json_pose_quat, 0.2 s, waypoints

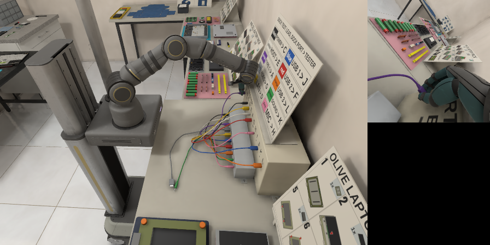R 574 222 136, 12 3 -99, -1 100 3, 7, tips 16 30 105, 20 49 105, 7 48 105. Base. Camera 389 -711 776, -9 74 -67, 100 8 -5
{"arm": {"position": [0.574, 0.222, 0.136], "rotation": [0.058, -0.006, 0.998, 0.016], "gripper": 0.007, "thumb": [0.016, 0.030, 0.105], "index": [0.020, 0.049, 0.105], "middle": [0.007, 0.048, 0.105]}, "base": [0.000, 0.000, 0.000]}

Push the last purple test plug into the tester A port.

{"arm": {"position": [0.578, 0.219, 0.137], "rotation": [0.061, -0.011, 0.998, 0.013], "gripper": 0.000, "thumb": [0.013, 0.054, 0.094], "index": [0.018, 0.037, 0.101], "middle": [0.005, 0.036, 0.098]}}
